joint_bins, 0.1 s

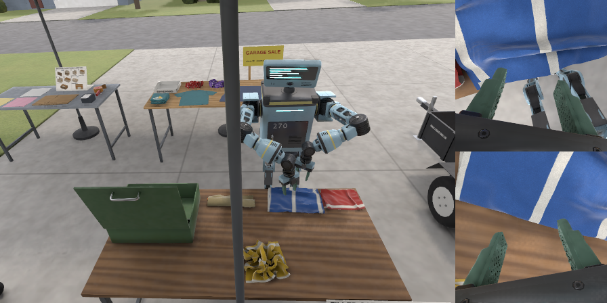R joints 103 13 -113 81 -82 62 38, 491 -29 143, 3 10 -99, -47 88 7, 60. L joints 108 23 -118 114 -94 59 60, 363 63 143, 2 -9 -100, -51 -86 6, 56. Torso joints 510. Base. Camera 1727 -293 1265, -83 -6 -56, -4 100 -5

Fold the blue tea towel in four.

125 122 127 120 128 128 140 138 125 123 127 126 125 129 145 129 128 128 128 128
